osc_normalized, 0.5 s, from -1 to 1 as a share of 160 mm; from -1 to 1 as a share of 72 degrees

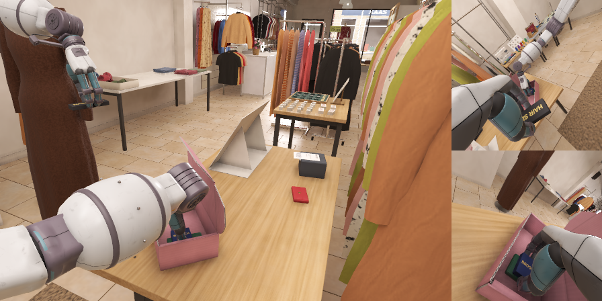R 751 -109 42, 13 0 -99, 5 100 0, 51, tips 22 22 153, 30 94 155, 6 93 154. L 557 239 367, 9 0 -100, -34 94 -3, 35, tips 21 -30 153, 30 -85 155, 6 -85 154. Base. Camera 586 -757 581, 39 84 -38, 91 -41 4

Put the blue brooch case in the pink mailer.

[-0.001, -0.003, -0.020, 0.000, 0.000, 0.000, 0.29, 0.005, -0.051, 0.011, 0.001, 0.020, 0.008, -0.003, 0.027, 0.006, 0.000, 0.000, 0.000, 0.000, 0.000, 0.000, 0.66, 0.000, 0.000, 0.000, 0.000, 0.000, 0.000, 0.000, 0.000, 0.000, 0.000, 0.000, 0.000]
